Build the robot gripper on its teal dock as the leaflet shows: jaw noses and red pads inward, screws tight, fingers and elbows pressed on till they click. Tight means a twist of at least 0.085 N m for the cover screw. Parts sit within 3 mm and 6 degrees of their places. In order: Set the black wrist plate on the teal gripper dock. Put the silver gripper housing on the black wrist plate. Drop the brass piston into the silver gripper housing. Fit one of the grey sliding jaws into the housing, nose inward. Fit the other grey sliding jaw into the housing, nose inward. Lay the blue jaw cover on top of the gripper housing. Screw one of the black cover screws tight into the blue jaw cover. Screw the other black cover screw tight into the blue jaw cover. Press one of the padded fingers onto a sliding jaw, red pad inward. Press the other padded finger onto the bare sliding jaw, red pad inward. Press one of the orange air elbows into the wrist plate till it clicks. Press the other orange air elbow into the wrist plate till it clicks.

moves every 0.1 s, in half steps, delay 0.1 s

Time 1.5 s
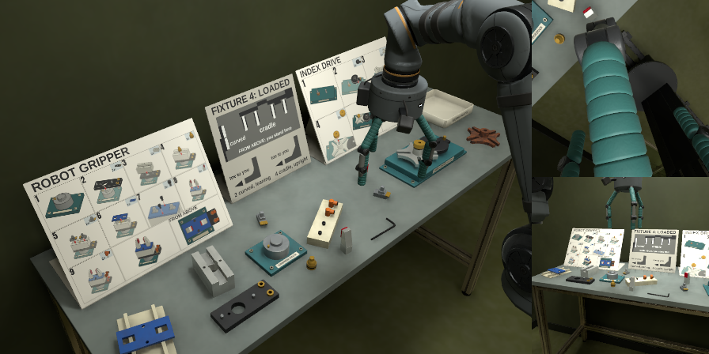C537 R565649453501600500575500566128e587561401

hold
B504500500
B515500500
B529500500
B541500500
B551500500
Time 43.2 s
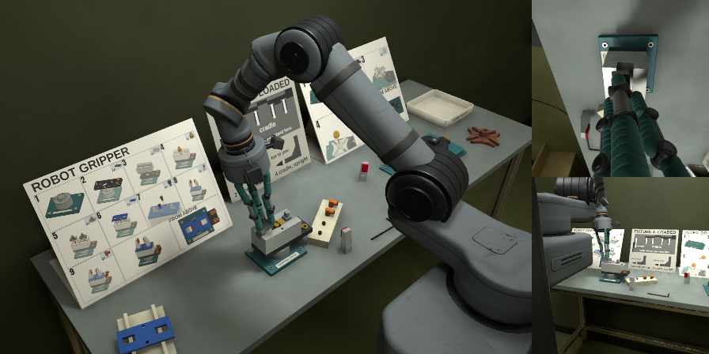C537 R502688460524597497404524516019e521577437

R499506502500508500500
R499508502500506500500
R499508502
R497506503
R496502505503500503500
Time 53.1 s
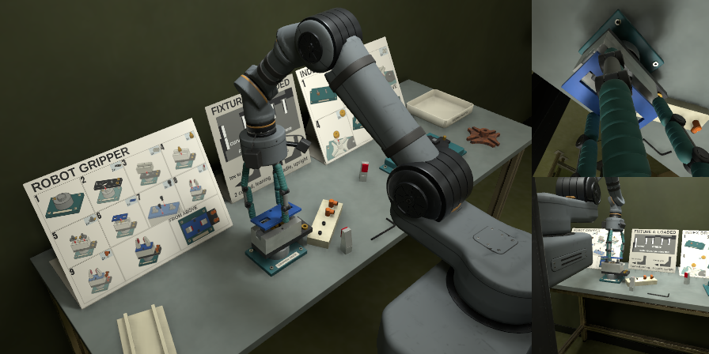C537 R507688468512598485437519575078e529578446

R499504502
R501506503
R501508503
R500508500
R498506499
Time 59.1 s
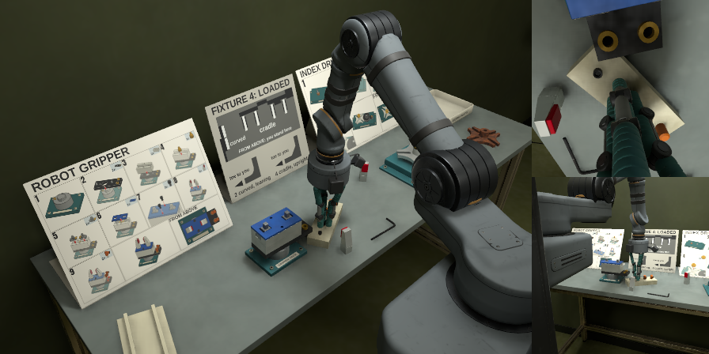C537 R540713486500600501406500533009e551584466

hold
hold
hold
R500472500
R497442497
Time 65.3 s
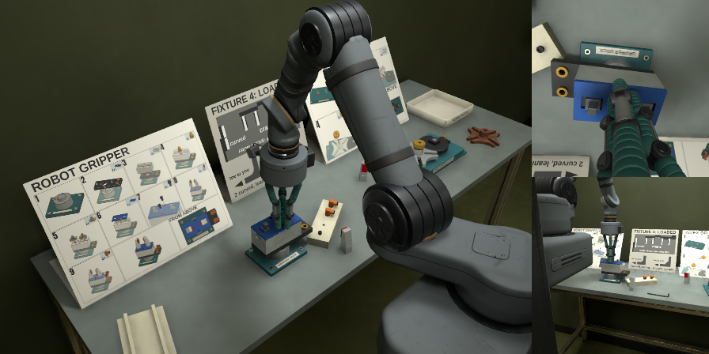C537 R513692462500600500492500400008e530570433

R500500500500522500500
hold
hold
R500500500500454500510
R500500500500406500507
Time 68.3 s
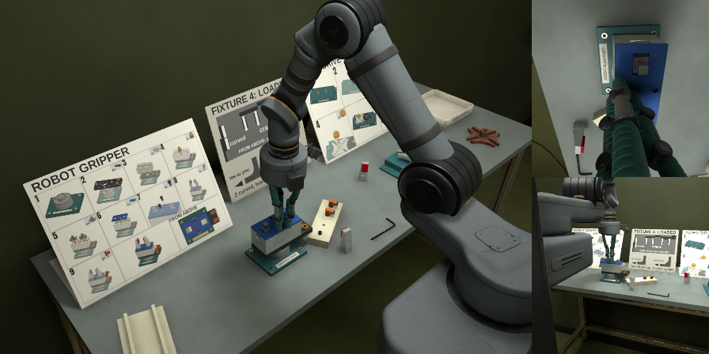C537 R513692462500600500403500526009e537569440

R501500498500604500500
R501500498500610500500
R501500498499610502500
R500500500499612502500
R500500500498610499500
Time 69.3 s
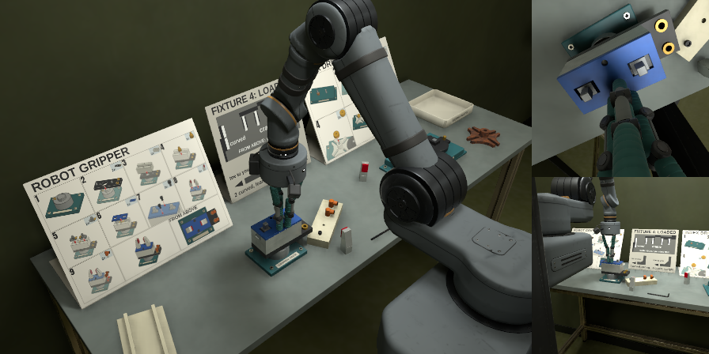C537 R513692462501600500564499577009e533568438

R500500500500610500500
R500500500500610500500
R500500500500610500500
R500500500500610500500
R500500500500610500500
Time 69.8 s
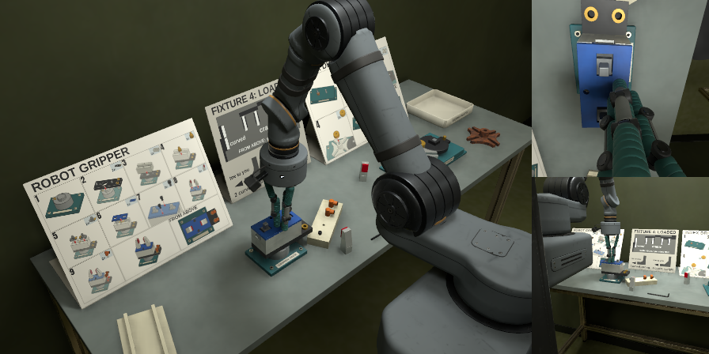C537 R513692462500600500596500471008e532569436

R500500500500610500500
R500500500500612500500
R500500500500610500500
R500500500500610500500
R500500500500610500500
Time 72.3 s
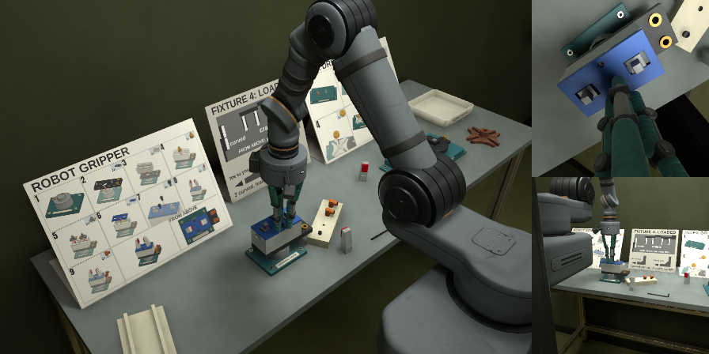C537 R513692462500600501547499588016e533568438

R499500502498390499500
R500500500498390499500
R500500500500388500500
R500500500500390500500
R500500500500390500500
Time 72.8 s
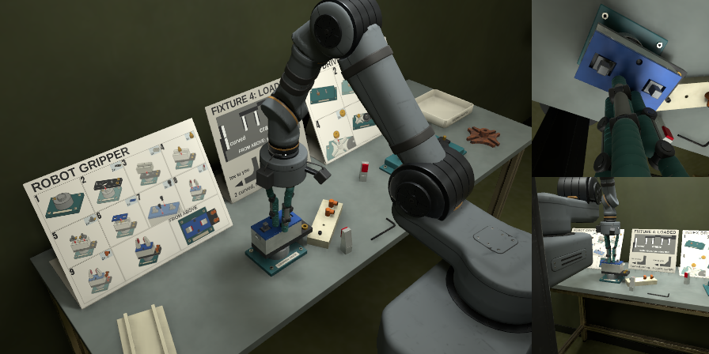C537 R513692462500600500446500584016e535568440

R500500500500390500500
R500500500500392500500
R500500500500406500500
R500498500500432500484
R500498500500488500500
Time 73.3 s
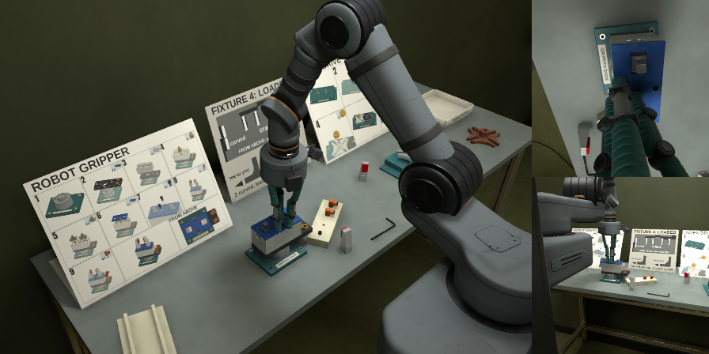C537 R513692462500600500400500509016e537569441

R500500500500546500500
R498502499500584500500
R501502498500604500500
R501502498500610500500
R500502500497612501500
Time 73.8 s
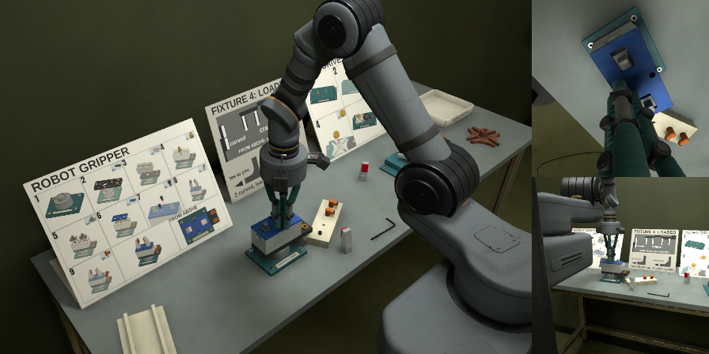C537 R513692462500600501434500575009e536568440

R500502500497612501500
R500502500500610500500
R500502500500610500500
R500502500500612500500
R500502500500612500500
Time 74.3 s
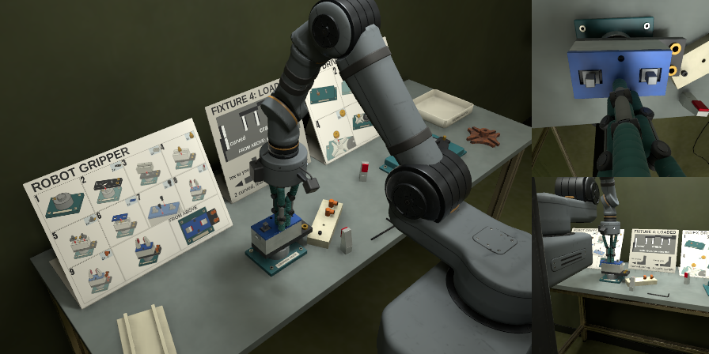C537 R513692462501600500535500594009e534568439

R500502500500610500500
R500502500499610502500
R500502500499612502500
R500502500500612500500
R500502500500610500500
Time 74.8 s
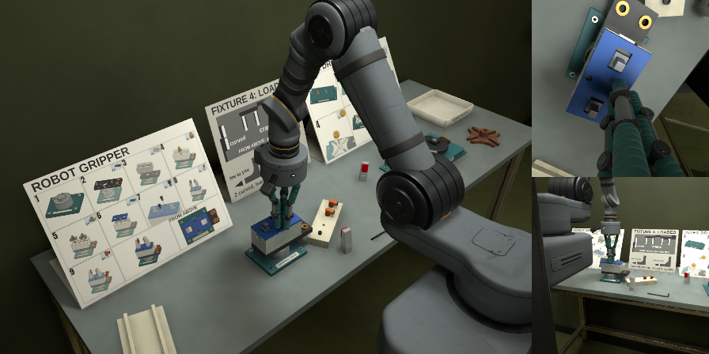C537 R513692462500600500599500514009e532568437

R500502500500610500500
R500502500500610500500
R500502500500612500500e492506485
R500502500500612500500
R500502500500610500500
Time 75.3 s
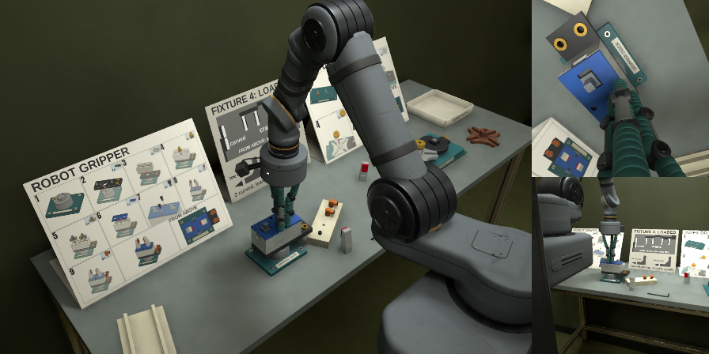C537 R513692462500600500560500420009e531569434

R500502500500610500500
R500502500500612500500
R500502500500604500500
R500502500500562500500
R500502500500520500500
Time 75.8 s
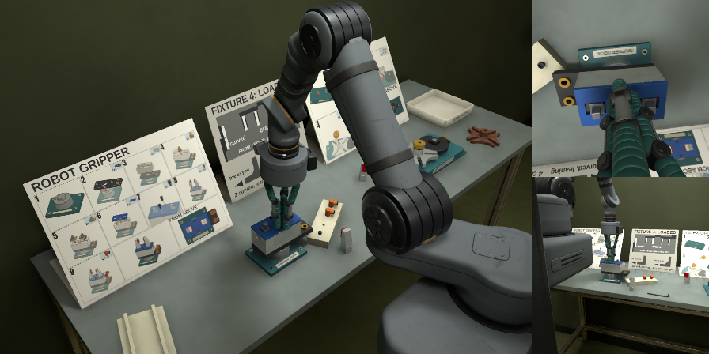C537 R513692462500600500473500404009e530570432

hold
hold
R500502500500452500510
R500500500500404500507
R500500500500388500500
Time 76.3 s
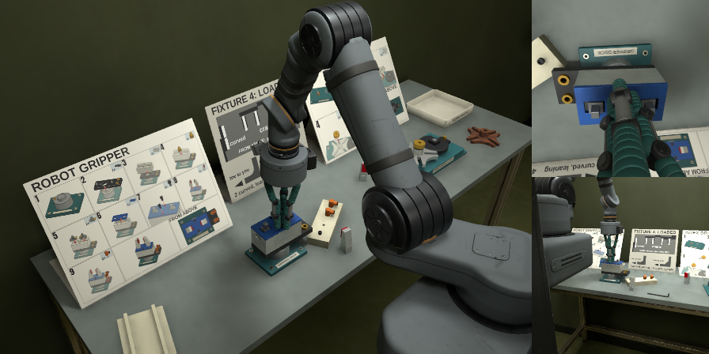C537 R513692462500600500506500400012e530570433

R500500500500386500500
R500500500500388500500
R499500502500390500500
R500500500500390500500
R500500500500390500500
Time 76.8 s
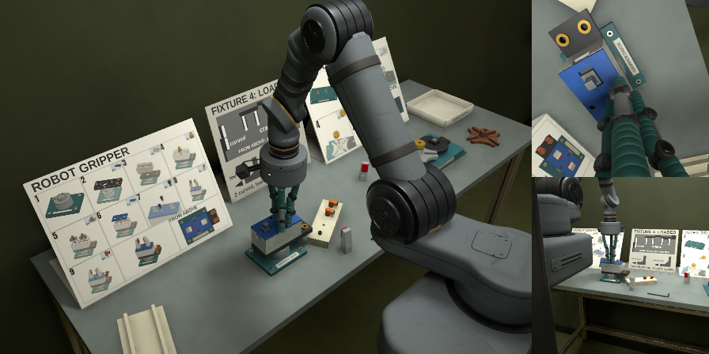C537 R513692462500600500591500459016e531569435

R500500500500390500500
R500500500500390500500
R500500500500388500500
R500500500498388499500
R500500500498390499500
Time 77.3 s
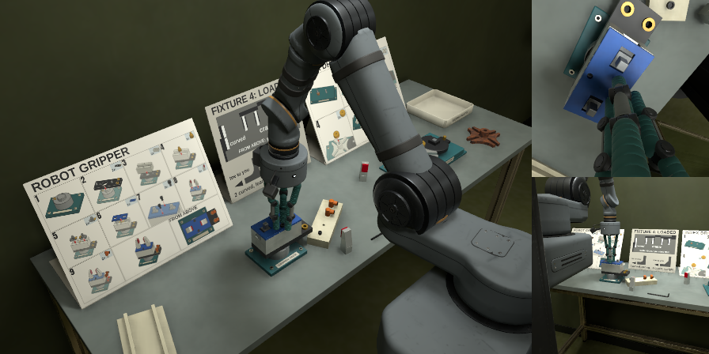C537 R513692462500600500580500560016e533568437

R500500500500390500500
R500500500500390500500
R500500500500390500500
R500500500500390500500
R500500500500390500500
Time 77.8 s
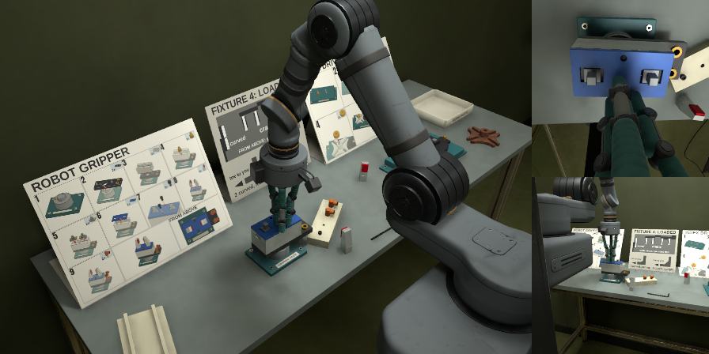C537 R513692462500600501486500599016e534568439

R500500500500388500500
R500500500498390499500
R500500500498390499500
R500500500500392500500
R500500500500406500500
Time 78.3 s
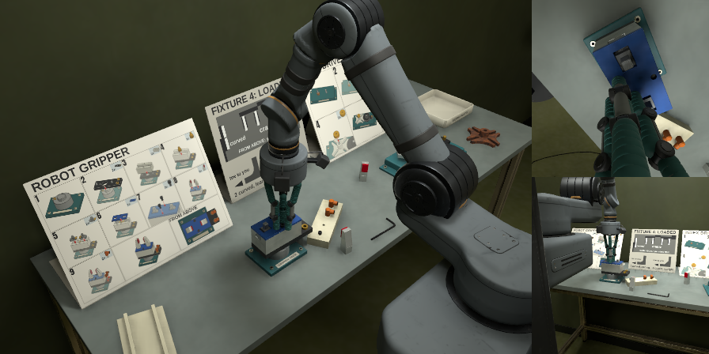C537 R513692462500600500411500546016e536569440

R498498499500432500484
R500500500500488500500
R500500500500546500500
R500500500500584500500
R501500498500604500500
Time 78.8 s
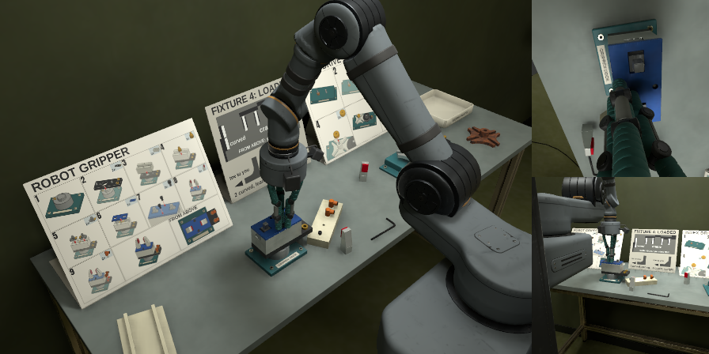C537 R513692462500600500406500533009e537569440

R501500498500612500500
R501500498500612500500
R500500500500610500500
R500500500499610502500
R500500500499610502500
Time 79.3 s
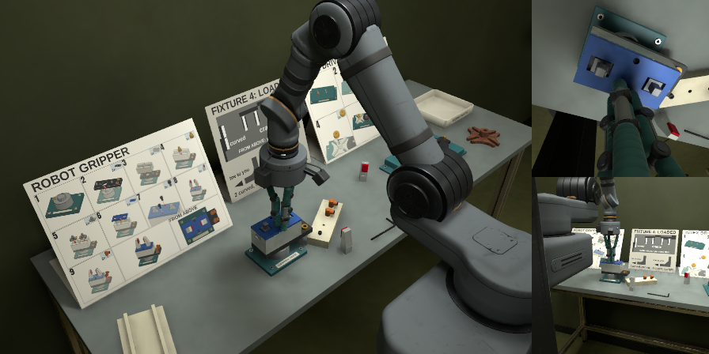C537 R513692462500600500493500600009e535568439

R500500500500612500500
R500500500500612500500
R500500500500610500500
R500500500499610502500
R500500500499610502500
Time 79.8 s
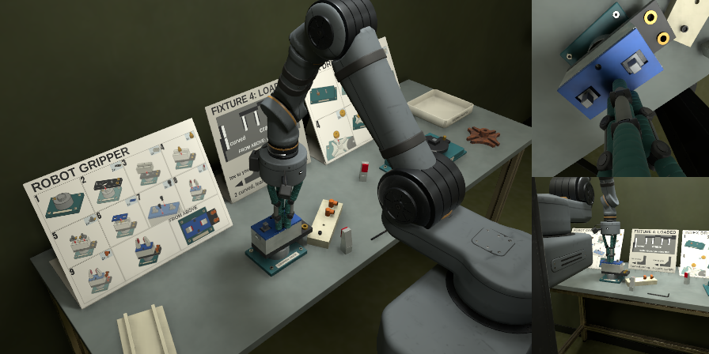C537 R513692462501600500578499562008e533568438

R500500500500610500500
R500500500500610500500
R500500500500612500500
R500500500500610500500
R500500500500610500500
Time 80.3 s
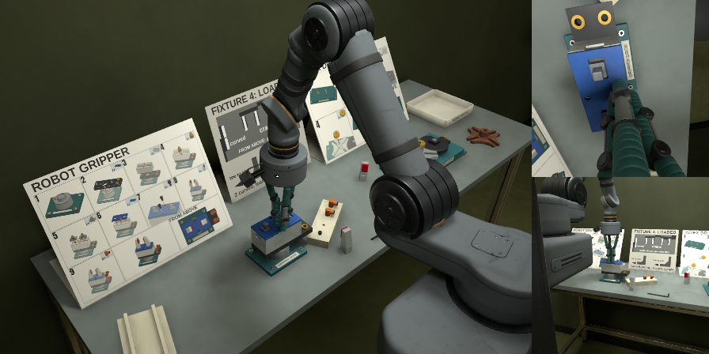C537 R513692462500600500592500462008e532569436

R500500500500612500500
R500500500500610500500
R500500500500610500500
R500500500500610500500
R500500500500604500500
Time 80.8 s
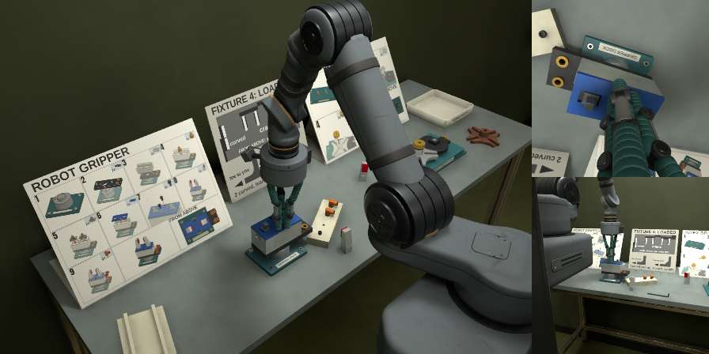C537 R513692462500600500500500400008e530570433

R500500500500564500500
hold
R500500500500502500500
hold
R500500500500492500510
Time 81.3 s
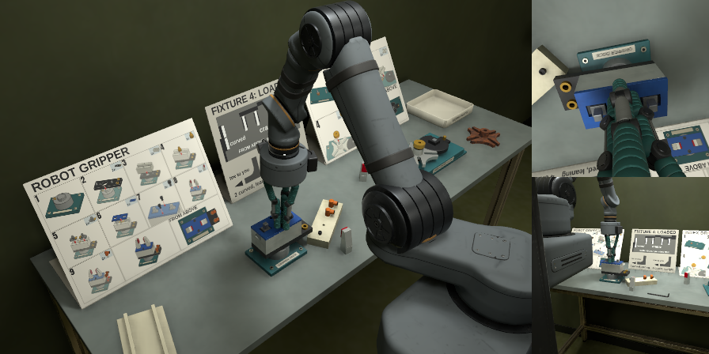C537 R513692462500600500472500404008e530570433

R500500500500452500507
R500500500500410500500
R500500500500392500500
R500500500500390500500
R500500500500390500500
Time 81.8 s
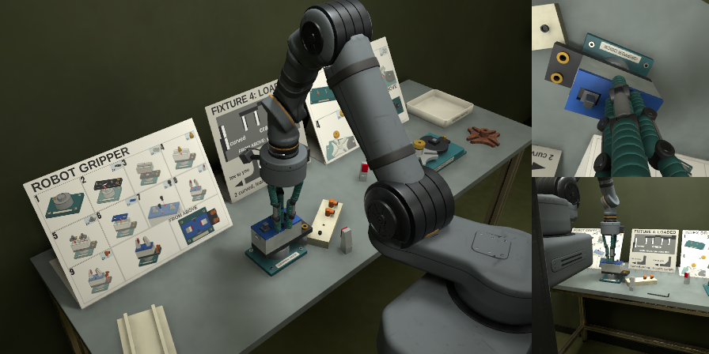C537 R513692462500600500548500412016e531569434

R500500500500390500500
R500500500500390500500
R500500500500390500500
R500500500500388500500
R500500500500390500500
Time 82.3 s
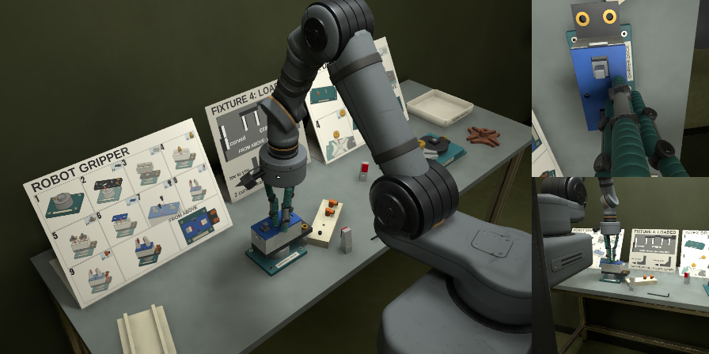C537 R513692462501600501600499500016e532569436

R500500500498390499500
R500500500498390499500
R500500500500390500500
R501500498500390500500
R500500500500390500500
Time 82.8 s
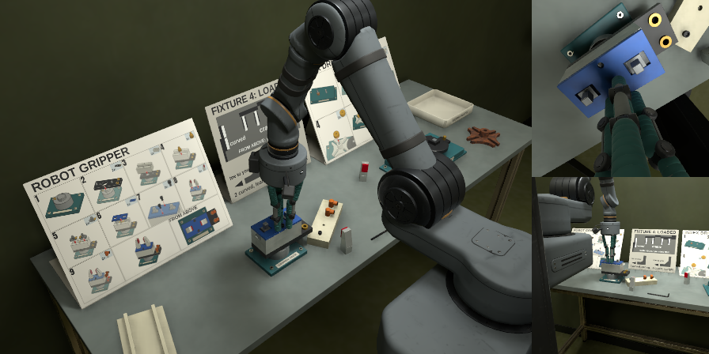C537 R513692462501600501549499587016e533568438

R502500501498390499500
R502500501498388499500
R500500500500390500500
R498500499500390500500
R498498499500390500500
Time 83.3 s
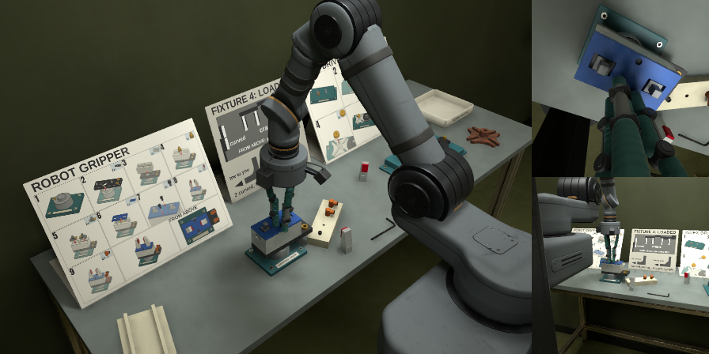C537 R513692462500600500447500585016e535568440

R500500500500390500500
R502500501500392500500
R500500500498406499500
R500500500500432500484
R500500500500488500500
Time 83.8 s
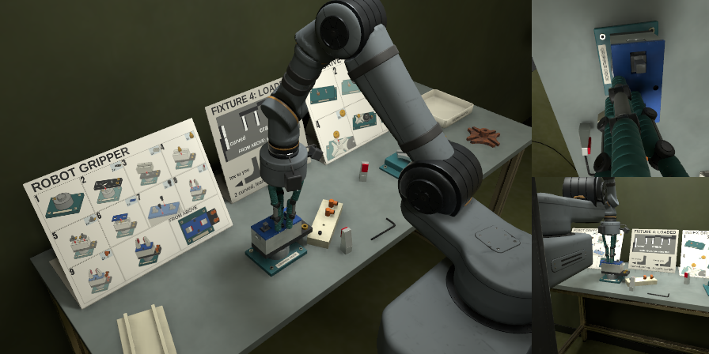C537 R513692462500600500401500515016e537569440

R500500500500546500500
R498500499500584500500
R501500498500604500500
R501500498500612500500
R501500498500612500500
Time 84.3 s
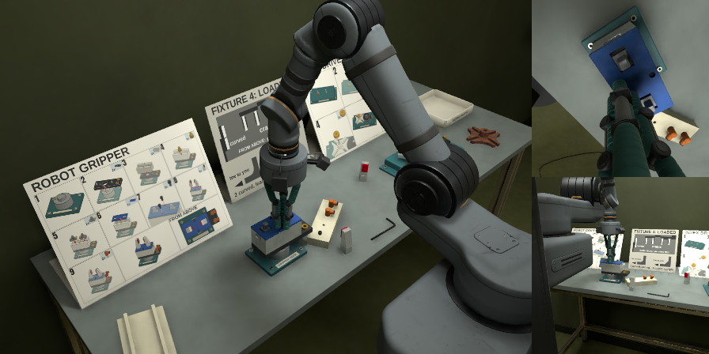C537 R513692462500600501435500576008e536569440

R500500500499610502500
R500500500499610502500
R500500500498610499500
R500500500498612499500
R500500500500612500500
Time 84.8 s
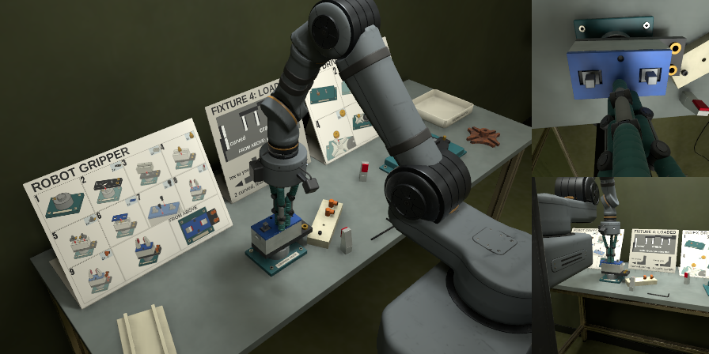C537 R513692462501600500536500593007e534568439

R500500500502610501500
R500500500502610501500
R500500500499610502500
R500500500499610502500
R500500500500610500500
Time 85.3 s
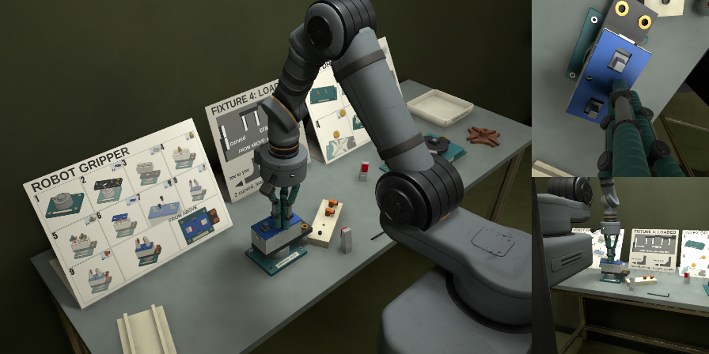C537 R513692462500600500599500514007e533568437

R500500500500610500500
R500500500500612500500
R500500500500612500500
R500500500500610500500
R500500500500610500500
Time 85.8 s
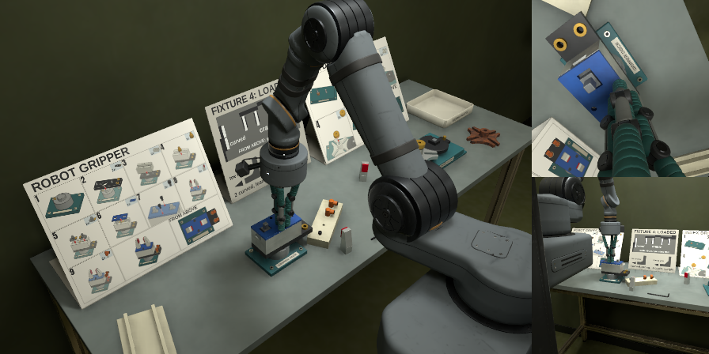C537 R513692462500600500560500420007e531569435

R500500500500610500500
R500500500500610500500
R500500500500602500500
R500500500500564500500
hold
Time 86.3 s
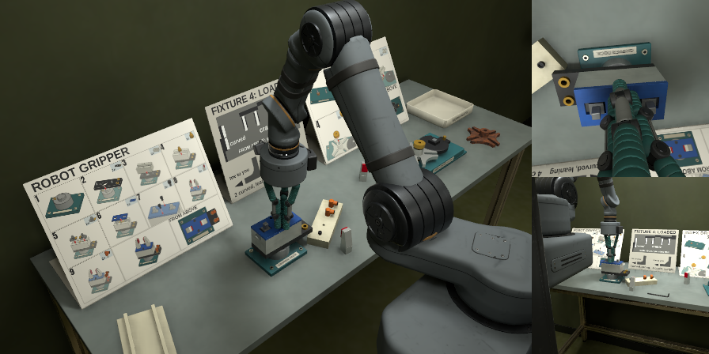C537 R513692462500600500473500404007e530570433

R500500500500502500500
hold
R500500500500492500510
R500500500500456500508
R500500500500418500500
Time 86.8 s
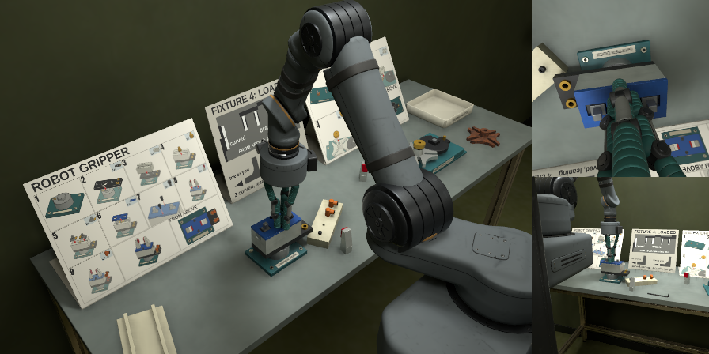C537 R513692462500600500487500401015e530570433

R500500500500402500500
R500500500500398500500
R500500500500398500500
R500500500500398500500
R500500500500398500500
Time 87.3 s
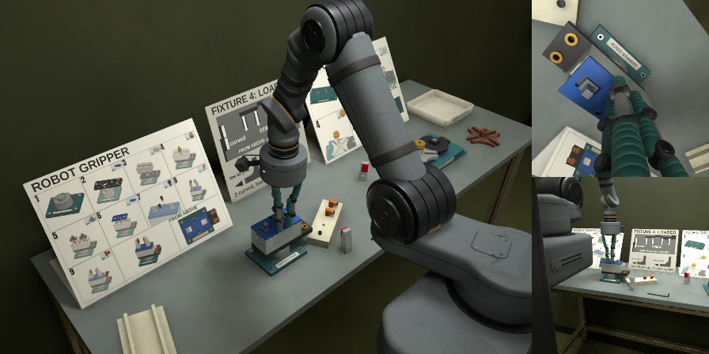C537 R513692462500600500567500426016e531569435

R500500500500398500500
R500500500500398500500
R500500500500398500500
R500500500500398500500
R500500500498398499500
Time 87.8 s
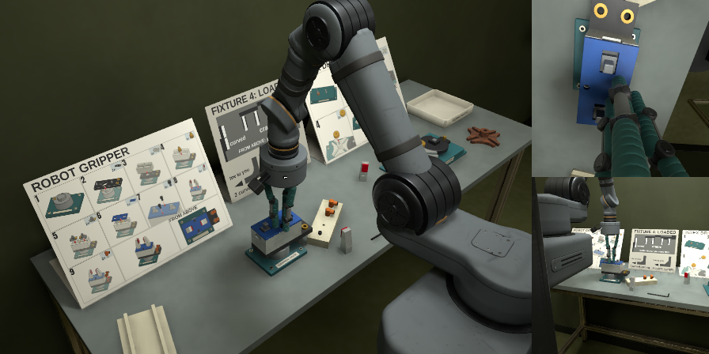C537 R513692462500600501597500525016e532568437

R500500500498398499500
R500500500500400500500
R500500500500412500500
R500500500500434500484
R500500500500490500500
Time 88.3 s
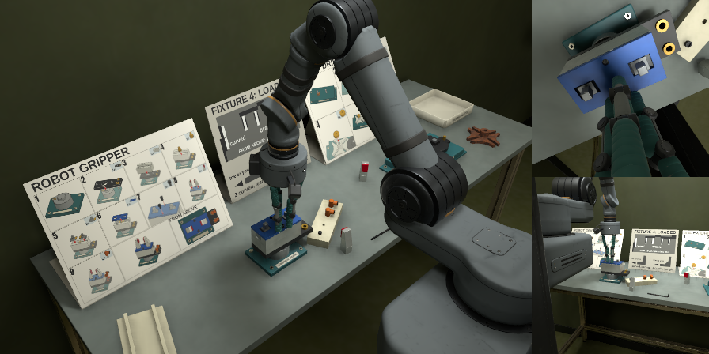C537 R513692462500600500549499587016e533568438

R500500500500546500500
R500500500500580500500
R500500500500596500500
R500500500499602502500
R500500500499602502500
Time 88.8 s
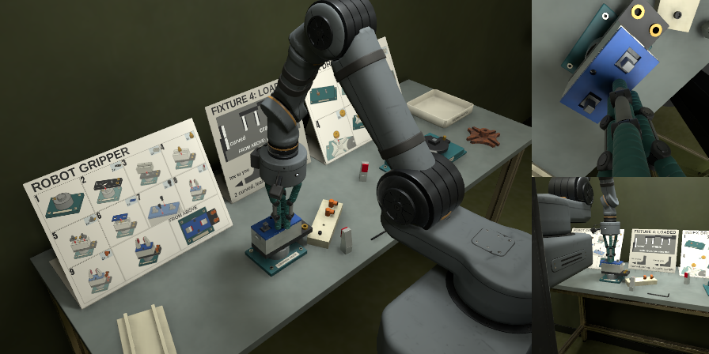C537 R513692462500600500593500537008e533568438

R500500500500602500500
R500500500500598500500
R500500500500574500500
R500500500500462500500
hold
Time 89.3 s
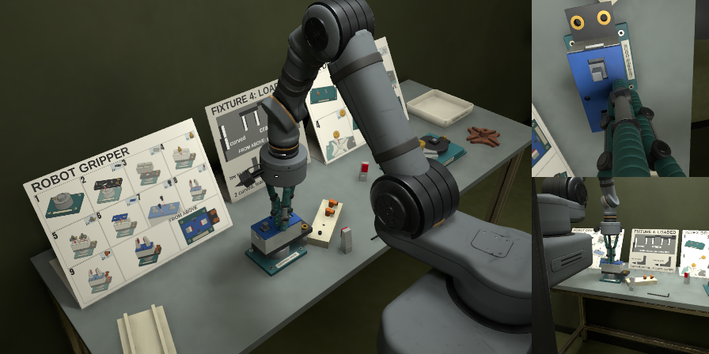C537 R513692462500600500599500488008e532569437

hold
hold
hold
R500500500500522500500
R500500500500544500500
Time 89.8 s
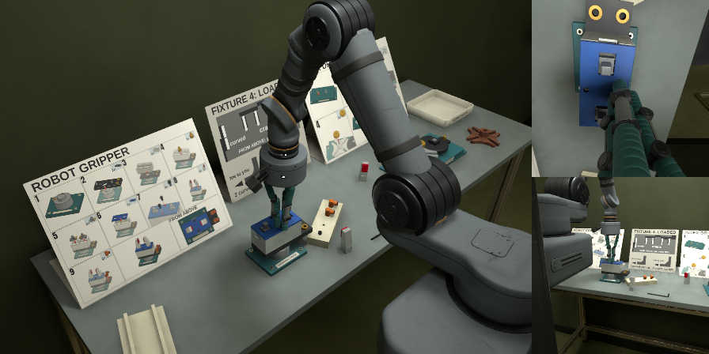C537 R513692462500600500600500491008e532569437

R500500500500550500500
R500500500500546500500
R500500500500530500500
hold
hold
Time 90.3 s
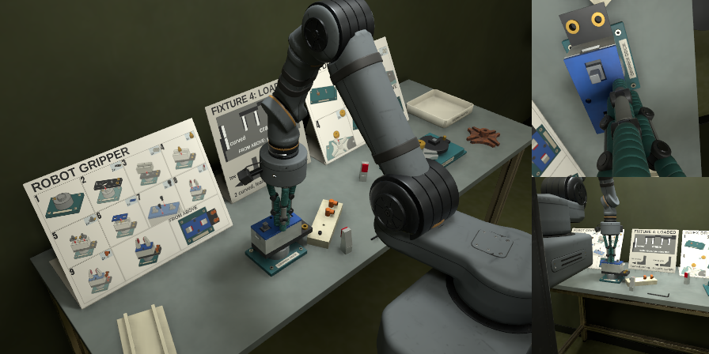C537 R513692462500600500592500460009e532569436

R500500500500512500500
R500500500500522500500
R500500500500526500500
R500500500500526500500
R500500500500516500500
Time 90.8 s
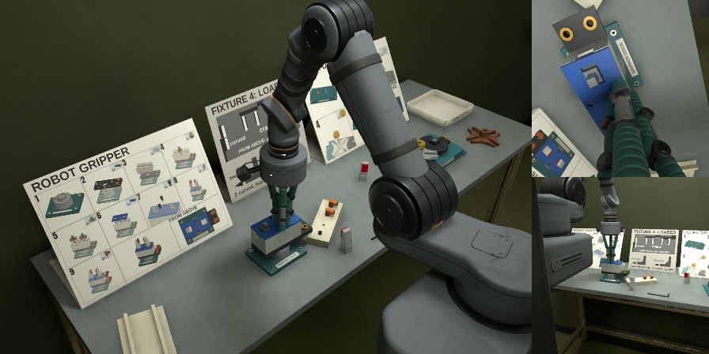C537 R513692462500600500583500445009e531569436

hold
hold
R500500500500512500500
R500500500500522500500
R500500500500526500500
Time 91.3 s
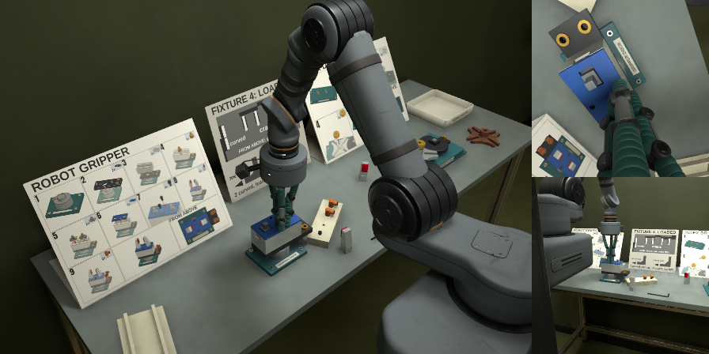C537 R513692462500600500579500438009e531569436

R500500500500524500500
R500500500500516500500
hold
hold
R500500500500504500500
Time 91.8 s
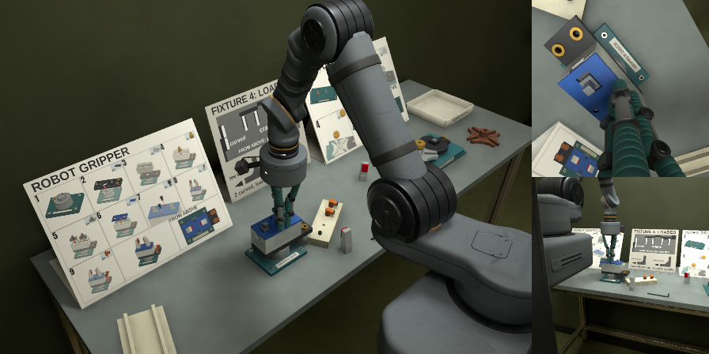C537 R513692462500600500569500427008e531569435

R500500500500510500500
R500500500500512500500
R500500500500514500500
R500500500500514500500
R500500500500512500500
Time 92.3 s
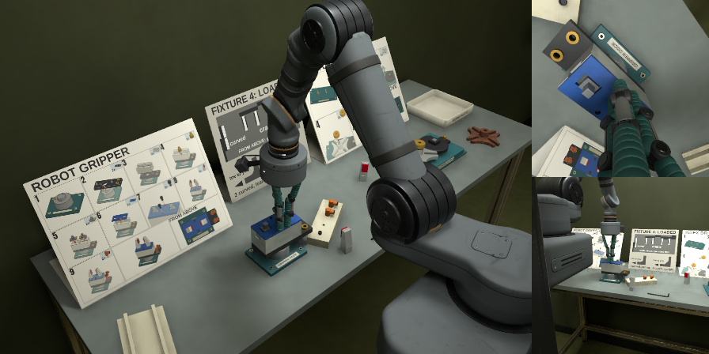C537 R513692462500600500560500420008e531569435

R500500500500512500500
R500500500500512500500
hold
hold
R500500500500500500510
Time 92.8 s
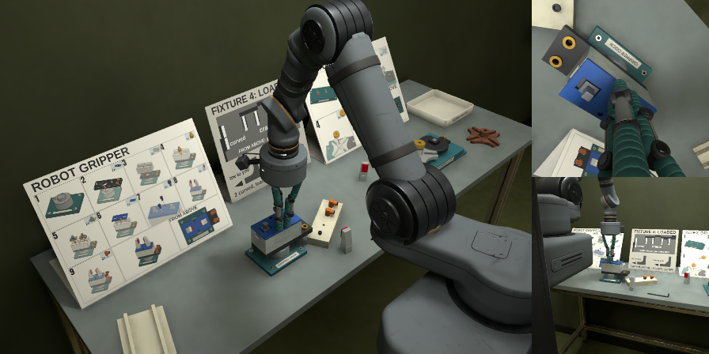C537 R513692462500600500554500416007e531569435

R500500500500500500507
hold
hold
hold
R500502500
R500504500500500500485
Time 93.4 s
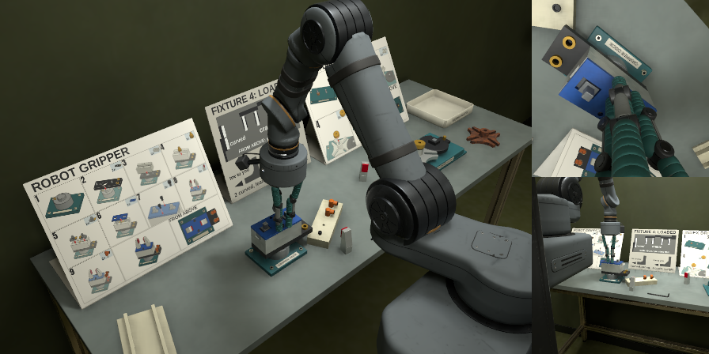C537 R513692462500600500554500416015e531569435

hold
hold
hold
hold
hold
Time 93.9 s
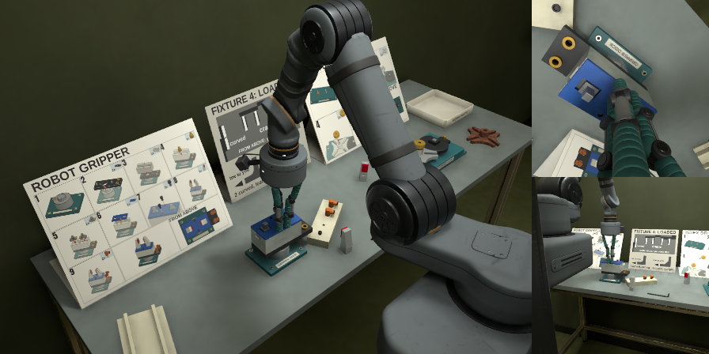C537 R513693462500600500554500416009e531570435

R500500500500512500500
R500500500500522500500
R500500500500526500500
R502500501500526500500
R502500501500520500500
